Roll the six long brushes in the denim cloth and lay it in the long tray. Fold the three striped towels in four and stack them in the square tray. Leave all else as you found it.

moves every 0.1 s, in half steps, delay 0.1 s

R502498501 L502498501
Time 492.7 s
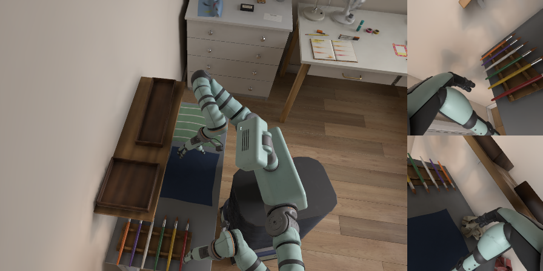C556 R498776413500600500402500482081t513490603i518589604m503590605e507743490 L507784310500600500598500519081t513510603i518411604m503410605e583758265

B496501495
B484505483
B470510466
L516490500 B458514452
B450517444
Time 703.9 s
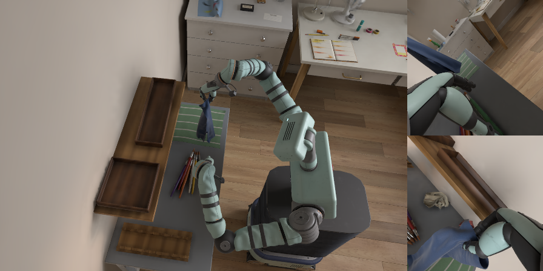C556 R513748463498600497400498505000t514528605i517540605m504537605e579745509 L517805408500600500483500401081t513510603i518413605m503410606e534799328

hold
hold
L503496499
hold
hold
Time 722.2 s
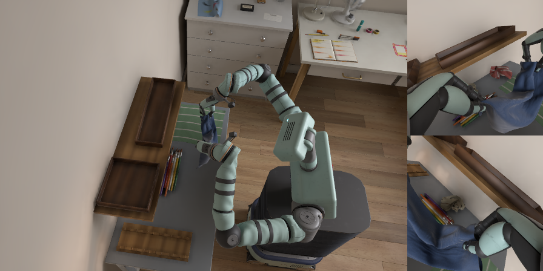C556 R513766454500598480400500499000t514528605i517540605m504537605e581755515 L512755409512590542596500474000t514467606i521459605m506463605e533761325

R500518463485496498500 L502416492481496505500e518426537
R501514469487498499500e482522495 L503428495484496505500
R503508474488498500500 L503446495488496505500
R501506482 L502462497491498504500
R501500489497500501500 L502478497496498503500
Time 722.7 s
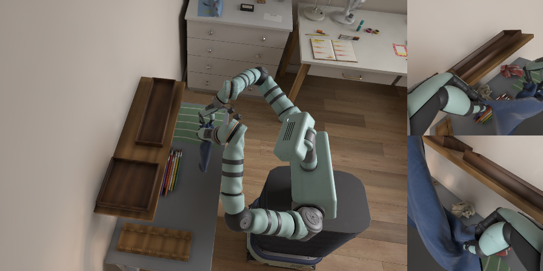C556 R513771445501594467400500496000t514528605i517540605m504537605e578760514 L511735406507596527597500477000t514467606i521459605m506463604e539741333

hold
hold
R501496498
hold
hold
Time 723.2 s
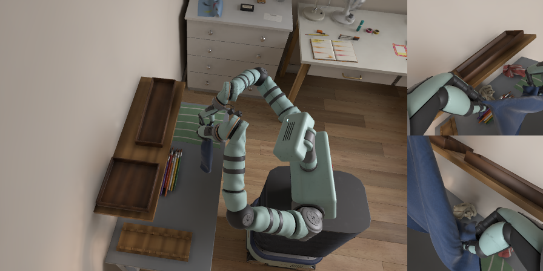C556 R513771444501594466400500496000t514528605i517540605m504537605e578760514 L511733406506597525598500478000t514467606i521459605m506463604e540739334

hold
hold
hold
hold
hold
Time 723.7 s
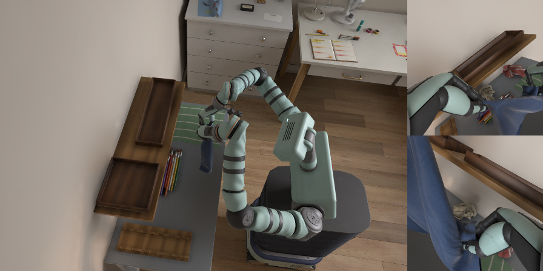C556 R513771444501594466400500496000t514528605i517540605m504537605e578760514 L511733406506597525598500478000t514467606i521459605m506463604e540739334

Rm500495497
Rt500511496i500495498m499502499
Rt499498499i501513501m499516501
Rt499488500i500521501m499523500
Rt499485500i500521500
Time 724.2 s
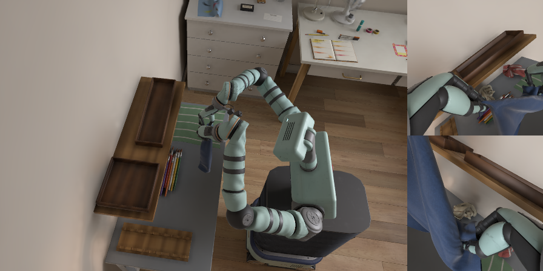C556 R513771444501594466400500496000t514529604i518542605m504541605e578760514 L511733406506597525598500478000t514467606i521459605m506463604e540739334

Ri500516499m500515499
Rt500494500i500507499m500507500
hold
hold
hold
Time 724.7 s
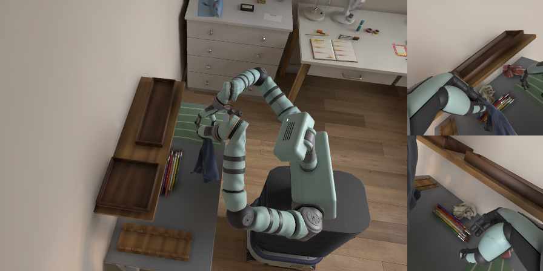C556 R513771444501594466400500496037t513515604i518564605m503564605e578760514 L511733406506597525598500478000t514467606i521459605m506463604e540739334

hold
hold
hold
hold
hold
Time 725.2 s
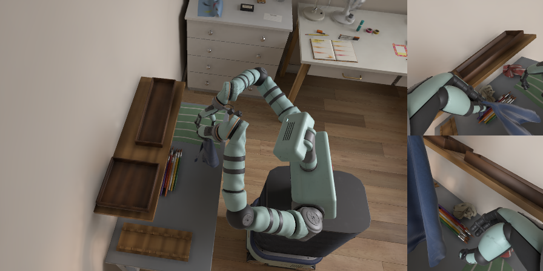C556 R513771444501594466400500496037t513514604i518564605m503564605e578760514 L511733406506597525598500478000t514467606i521459605m506463604e540739334

hold
R503498499
R502504508496498500500
R505510516489496499500
R505520519482496499500
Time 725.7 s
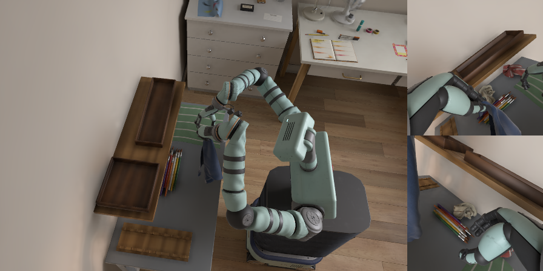C556 R513772445502594465400500496037t513514604i518564605m503564605e579761515 L511733406506597525598500478000t514467606i521459605m506463604e540739334

R506528517476496498500
R505534512471496498500
R505536507471496498500
R505536503471496498500
R505534503470494497500 L504496497
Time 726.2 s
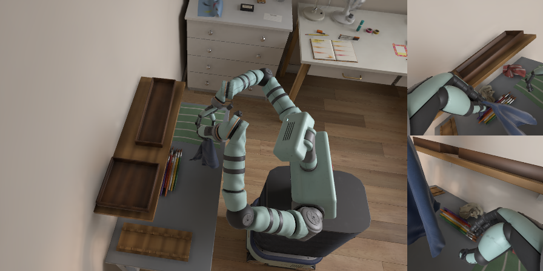C556 R514780449505583445400500492037t513514604i518564605m503564605e588768522 L511733406506597525598500478000t514467606i521459605m506463604e540739334

R505534503472496496500
R503532502474496497500
R503526502479496497500
R503518502485498498500
R503506499
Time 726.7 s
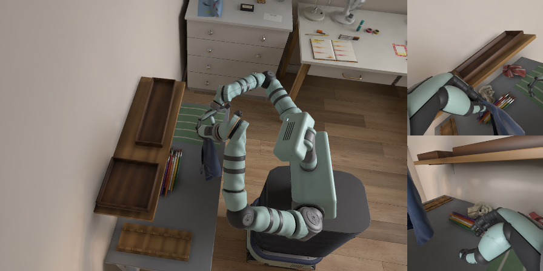C556 R514789449509567426401500487037t513514604i518564605m503564605e594776525 L511733406506597525598500478000t514467606i521459605m506463604e540739334

hold
hold
hold
hold
hold
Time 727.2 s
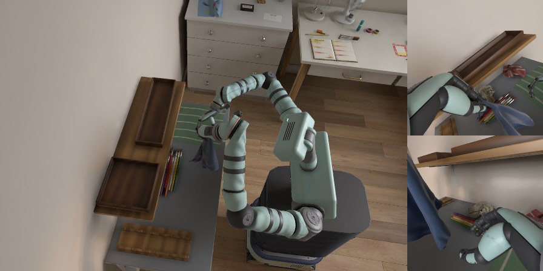C556 R514790449510564424401500487037t513514604i518564605m503564605e595778525 L511733406505597525598500478000t514467606i521459605m506463604e540739334

hold
hold
hold
hold
hold
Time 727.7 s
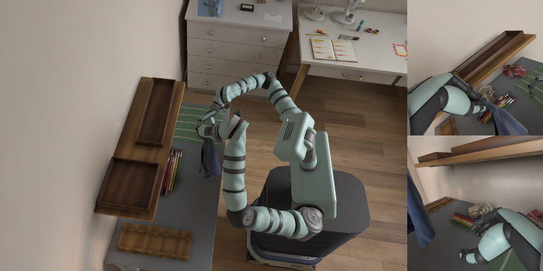C556 R514790449510564424401500487037t513514604i518564605m503564605e594778525 L511733406506597525598500478000t514467606i521459605m506463604e540739334

hold
hold
hold
hold
hold
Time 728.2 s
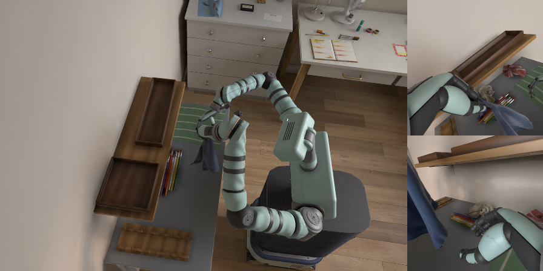C556 R514790449510564424401500487037t513514604i518564605m503564605e594778525 L511733406506597525598500478000t514467606i521459605m506463604e540739334

hold
hold
hold
hold
hold
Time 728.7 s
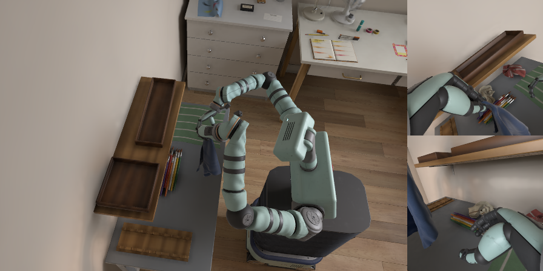C556 R514790449510564424401500487037t513514604i518564605m503564605e594778525 L511733406506597525598500478000t514467606i521459605m506463604e540739334

hold
hold
hold
hold
hold
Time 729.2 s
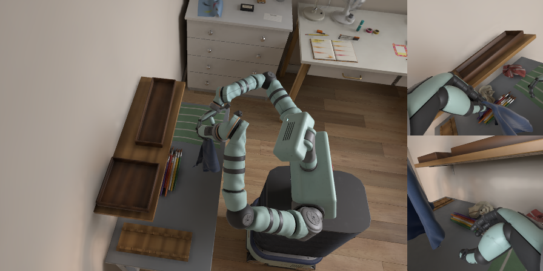C556 R514790449510564424401500487037t513514604i518564605m503564605e594778525 L511733406506597525598500478000t514467606i521459605m506463604e540739334

hold
hold
hold
hold
hold
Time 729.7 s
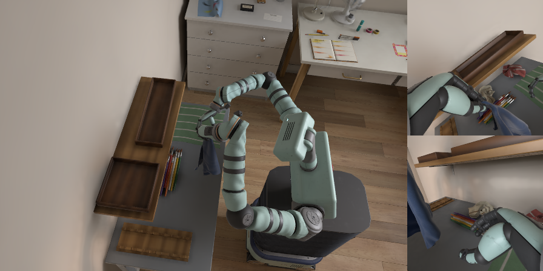C556 R514790449510564424401500487037t513514604i518564605m503564605e594778525 L511733406506597525598500478000t514467606i521459605m506463604e540739334

hold
hold
hold
hold
hold
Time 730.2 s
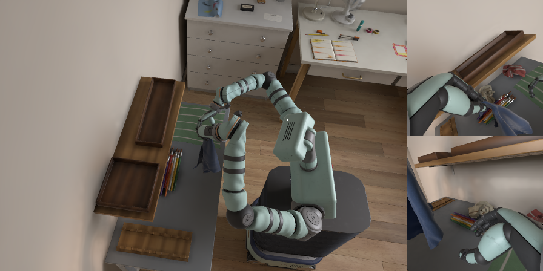C556 R514790449510564424401500487037t513514604i518564605m503564605e594778525 L511733406506597525598500478000t514467606i521459605m506463604e540739334

hold
hold
hold
hold
hold
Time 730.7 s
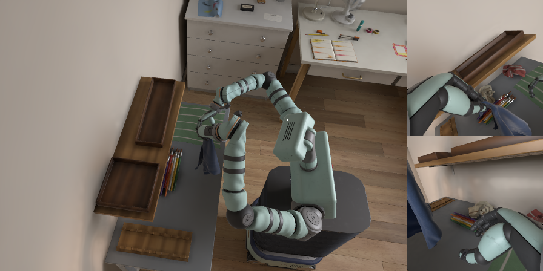C556 R514790449510564424401500487037t513514604i518564605m503564605e594778525 L511733406506597525598500478000t514467606i521459605m506463604e540739334

hold
hold
hold
hold
hold
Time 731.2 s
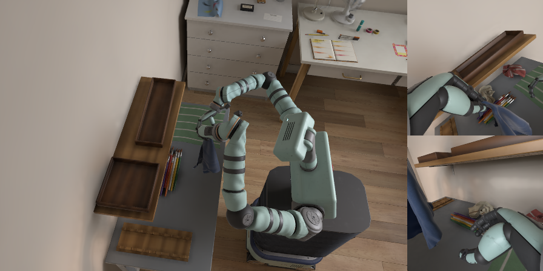C556 R514790449510564424401500487037t513514604i518564605m503564605e594778525 L511733406506597525598500478000t514467606i521459605m506463604e540739334

hold
hold
hold
hold
hold
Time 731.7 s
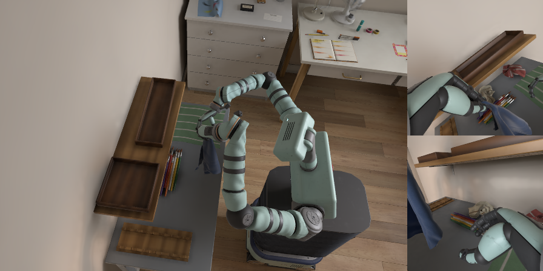C556 R514790449510564424401500487037t513514604i518564605m503564605e594778525 L511733406506597525598500478000t514467606i521459605m506463604e540739334

hold
hold
hold
hold
hold
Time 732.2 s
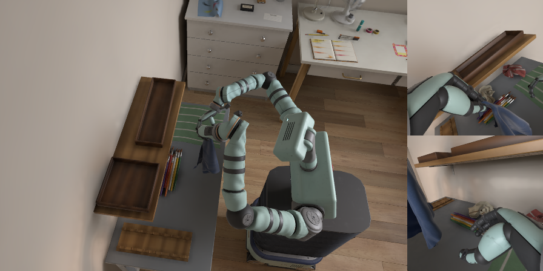C556 R514790449510564424401500487037t513514604i518564605m503564605e594778525 L511733406506597525598500478000t514467606i521459605m506463604e540739334

hold
hold
hold
hold
hold
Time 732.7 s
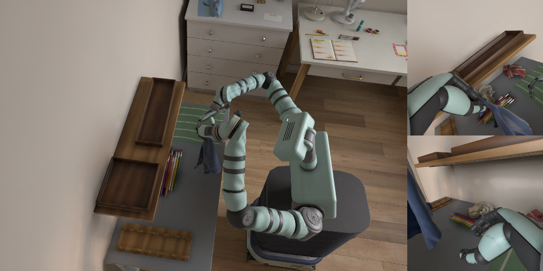C556 R514790449510564424401500487037t513514604i518564605m503564605e594778525 L511733406506597525598500478000t514467606i521459605m506463604e540739334

hold
hold
hold
hold
hold
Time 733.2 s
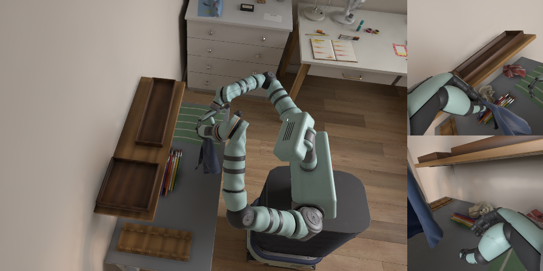C556 R514790449510564424401500487037t513514604i518564605m503564605e594778525 L511733406506597525598500478000t514467606i521459605m506463604e540739334

hold
hold
hold
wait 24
R500496496498498499500 L504498497499506502500
R499496493 L505498496500512504500
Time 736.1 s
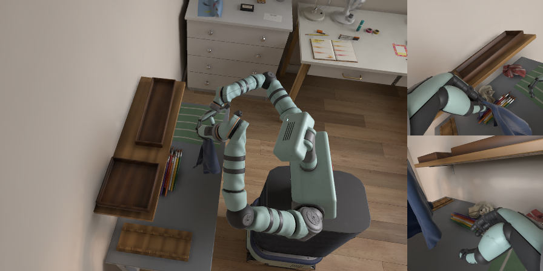C556 R514790449510564424401500487037t513514604i518564605m503564605e594778525 L511733406506597525598500478000t514467606i521459605m506463604e540739334

R500494491497496501500 L506498494499520506500
R500494488496494500500 L507498492499526506500
R499494486497494498500 L509498491500530509500
R499492486497494498500 L509500491499532511500
R497492485494494499500 L509500491499532511500
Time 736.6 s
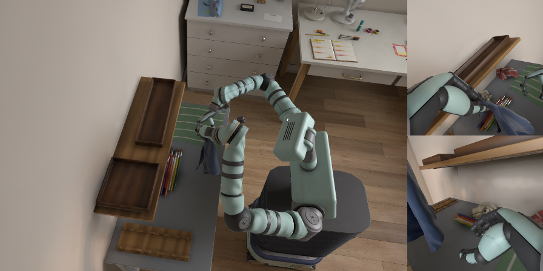C556 R514790447514562423401501483037t513514604i518564605m503564605e592780524 L512733405505597523591506459000t514467606i521459605m506463604e538743332

R497494485494494499500 L510500494499534511500
R499494486494494499500 L510500494499534511500
R499492486496494500500 L509500491499534511500e487530511
R499492486497492498500 L511498492499534511500
R497494485495492497500 L511500492499534511500
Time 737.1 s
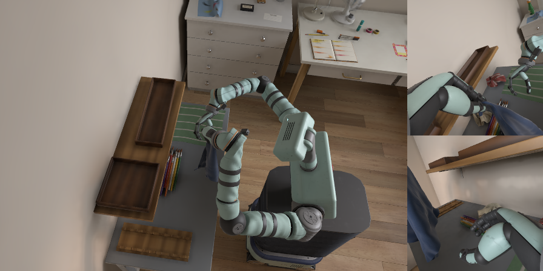C556 R513789444519558421403501477037t513514604i518564605m503564605e588783522 L514734404501598521572514432000t514467606i521459605m506463605e535751332

R497494485494494499500 L508502493497532510500
R497494485496494500500 L508500493497532510500
R499492486496494500500 L511498492499534511500
R499492486494494499500 L511498492499534511500
R499494486495494497500 L509500491499534511500e493520517
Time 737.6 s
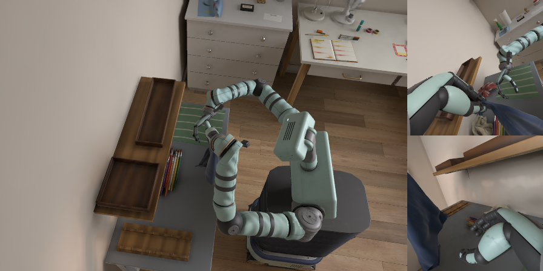C556 R512787440525553419404501471037t513514604i518564605m503564605e583785520 L516734402498598519546518413000t514467606i521459605m506463605e533756334

R497494485497494498500 L509500491499534511500
R497494485496492500500 L510500494497534510500
R499492486494492499500 L510498494497532510500
R499492486494494499500 L511500492499532511500
R500492484494494499500 L511500492499534511500
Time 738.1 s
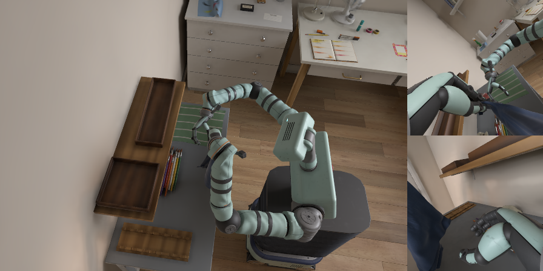C556 R511786436532549419407501464037t513514604i518564605m503564605e579788517 L518735401494598519514519403000t514467606i521459605m506463605e532759336

R497494485497494498500 L509500491499534511500
R497494485497494498500 L509500491499534511500e498506515
R499494486494494499500 L509500491499534511500e498506515
R499494486494494499500 L510500494497532510500
R498494487497494498500 L510500494497530510500
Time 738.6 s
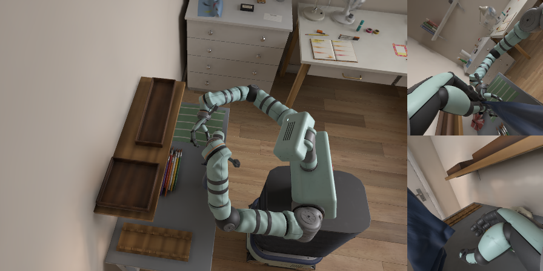C556 R510785433537544418409501459037t513514604i518564605m503564605e575790514 L520736399490597520480518404000t514467606i521459605m506463605e532760339

R498492487497494498500 L510498494499528511500e502494497
R501494489496496500500 L508498493499522506500e502494492
R502496492497498501500 L506498494500514504500
R500496496
L503496499499502502500
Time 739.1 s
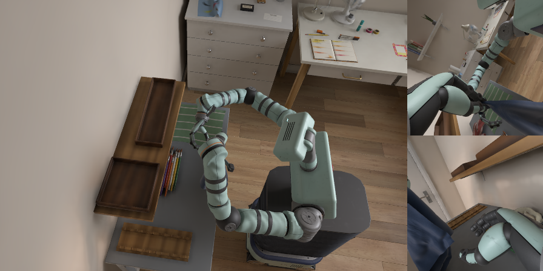C556 R509784430542541419411500454037t513514604i518564605m503564605e572792511 L522736398487597521458514410000t514467606i521459605m506463605e532759338

hold
hold
hold
hold
hold
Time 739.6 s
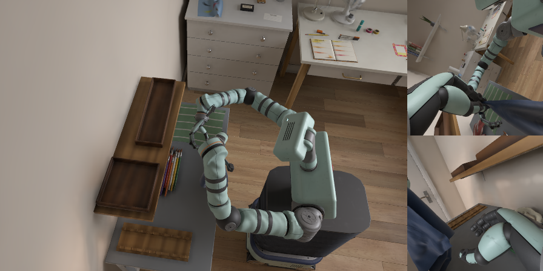C556 R509784430542541419411500454037t513514604i518564605m503564605e572792511 L522736398487597521457514411000t514467606i521459605m506462605e532758338

hold
hold
hold
hold
hold
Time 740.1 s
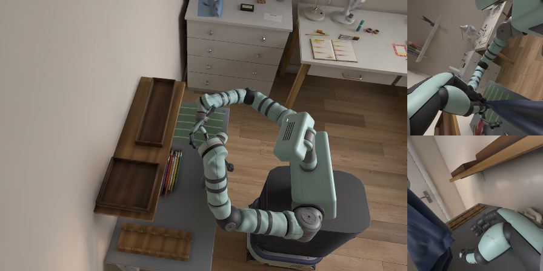C556 R509784430542541419411500454037t513514604i518564605m503564605e572792511 L522736398487597521457514411000t514467606i521459605m506462605e532758338

hold
hold
hold
hold
hold
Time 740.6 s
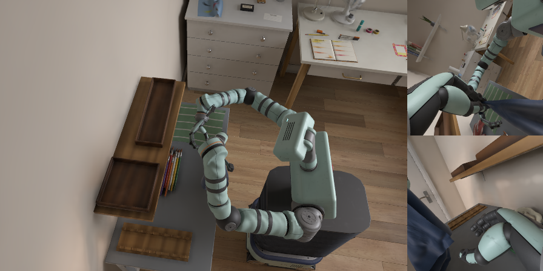C556 R509784430542541419411500454037t513514604i518564605m503564605e572792511 L522736398487597521457514411000t514467606i521459605m506462605e532758338

hold
hold
hold
hold
hold
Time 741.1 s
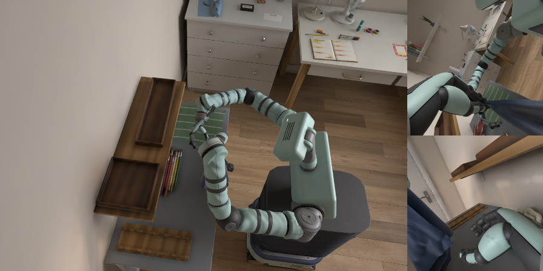C556 R509784430542541419411500454037t513514604i518564605m503564605e572792511 L522736398487597521457514411000t514467606i521459605m506462605e532758338

hold
hold
hold
R504500489500496500500
R508502477500494500500
R509502468500492500500
